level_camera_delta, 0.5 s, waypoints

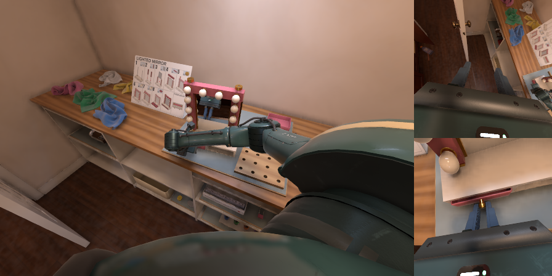R -76 568 523, 20 79 58, 94 1 -33, 14. L -470 118 115, -46 71 54, 76 0 65, 54. Base. Head -35 44. Camera 604, 0 70 72, 100 0 0

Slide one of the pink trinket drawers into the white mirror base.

R504500513500500500486 L500500500
